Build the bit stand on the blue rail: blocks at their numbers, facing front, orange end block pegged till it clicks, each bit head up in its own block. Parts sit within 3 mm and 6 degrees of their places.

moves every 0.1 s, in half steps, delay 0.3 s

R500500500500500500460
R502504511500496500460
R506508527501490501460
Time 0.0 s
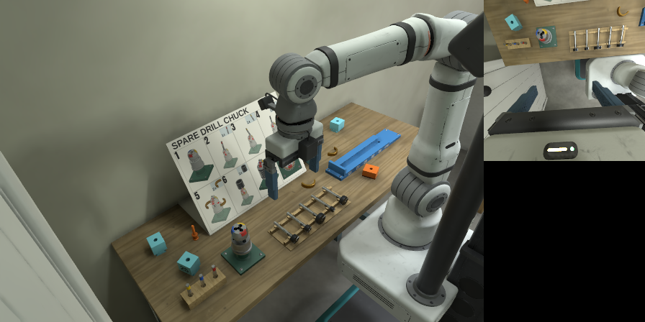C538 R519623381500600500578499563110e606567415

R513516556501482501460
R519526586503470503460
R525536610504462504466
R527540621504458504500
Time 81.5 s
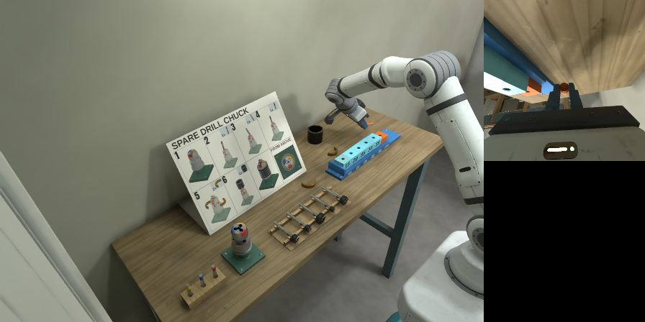C538 R606687528551583523460500591016e609596441

R520462465464494574500
R520464465463494575500
R519472464461492576500
R517480463462492573500
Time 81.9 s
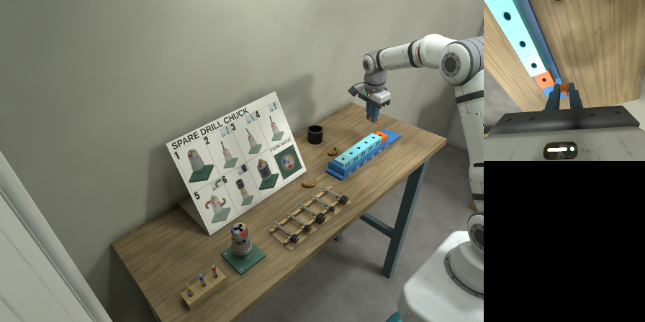C538 R610678521503600501457500590016e625587435

R517496465465494565500
R514506471469496553500
R509514481480498535500
R505514490489498518500
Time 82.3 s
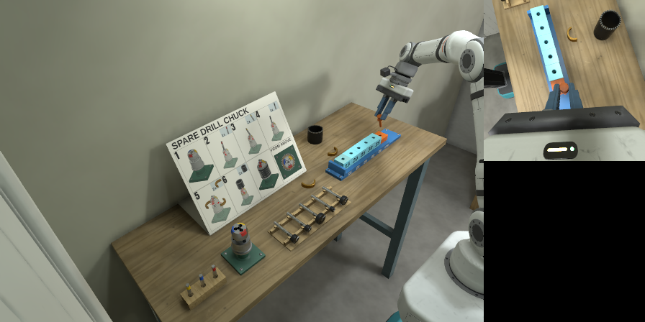C538 R614672514455586476453499588016e639589440

R502510496
hold
hold
hold
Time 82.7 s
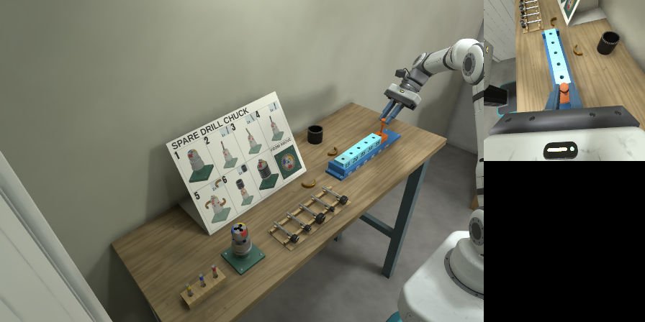C538 R616675511438571466451500587016e645594446

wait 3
R499502499
R499504499
R496510498
R496516498
R497524500
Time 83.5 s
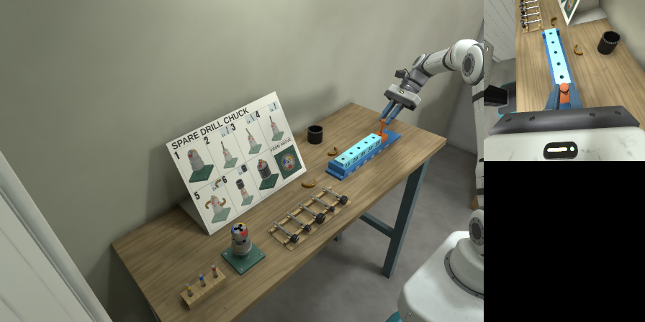C538 R616675511438571466451500587016e645595446

R499530501
R500534500
R500532500
R500530500
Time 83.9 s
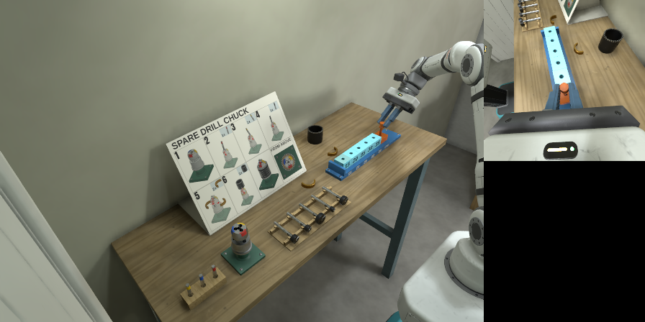C538 R615678511438571466451500587016e645596447

R500530500
R500532500
R500528500
R500522500
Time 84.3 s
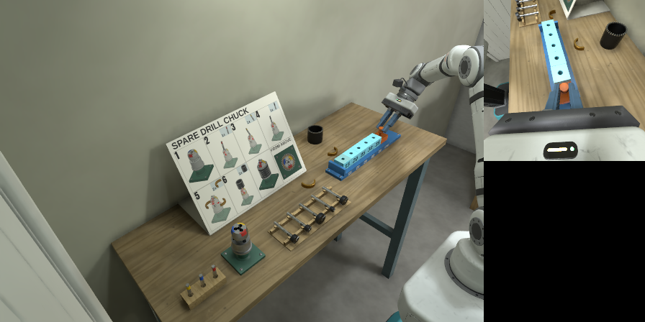C538 R615683511438570466451499587016e645598449

R500518500
hold
hold
R499516499
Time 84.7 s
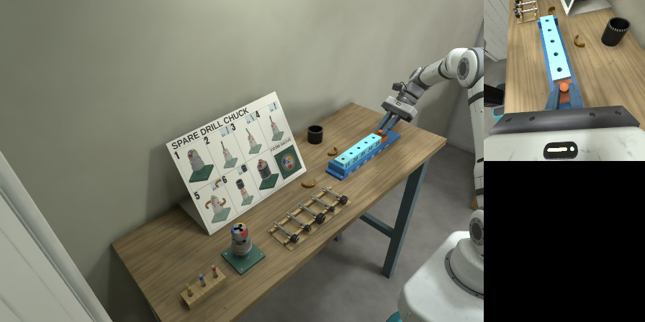C538 R615687511437570466451499587016e646599451

R499512499
R499508499
R499504499
R499500499
R499498499
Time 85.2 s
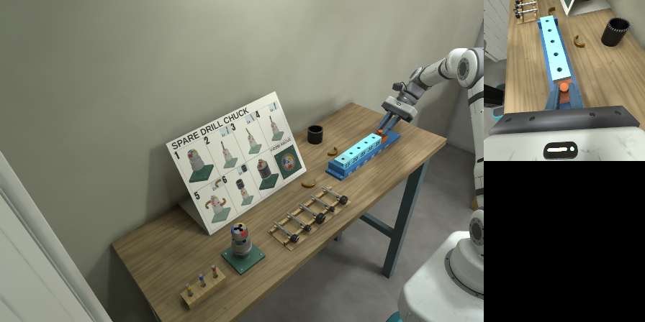C538 R615687511437570466451499587016e646599451

hold
hold
R500498500500500500510
R500498500500500500508
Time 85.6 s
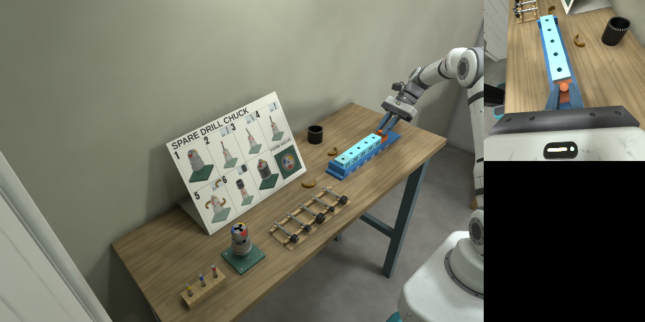C538 R615687511438571466451500587016e646599450

hold
hold
R504496502
R513488505
R517474504500496497508
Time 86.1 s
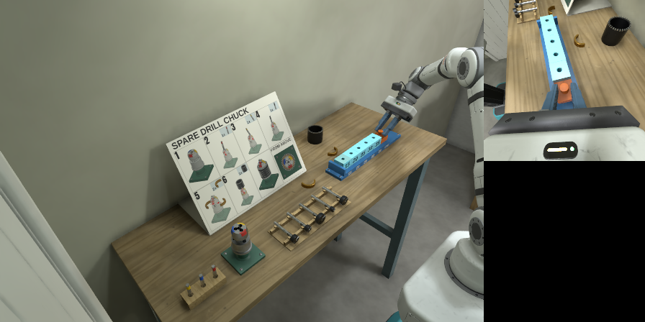C538 R615686511438571466451500587024e645599450

R520462498502490493500
R502460476508476485500
R475468444514460477500
R446482414520448471500
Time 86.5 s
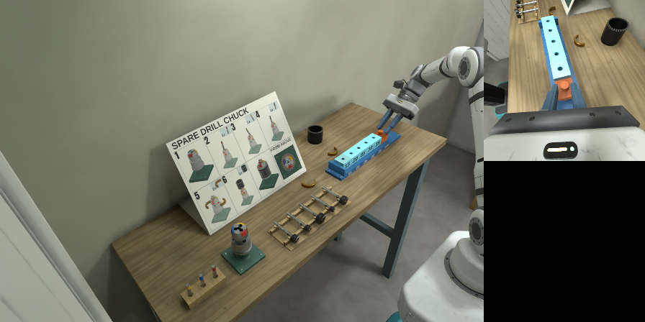C538 R617683511440571465450500587024e646598449

R429494402523444468500
R424504399525442471500
R419506400528440474500
R419506400531440477500
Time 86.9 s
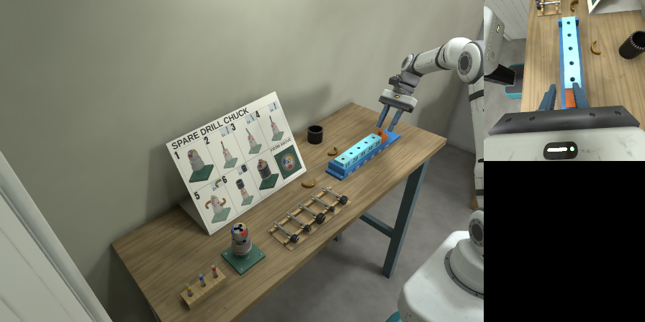C538 R613678502459582459431502572032e639590441

R416506403533440480500
R416508406536440483500
R415508407537440487500
R412508407537440493500
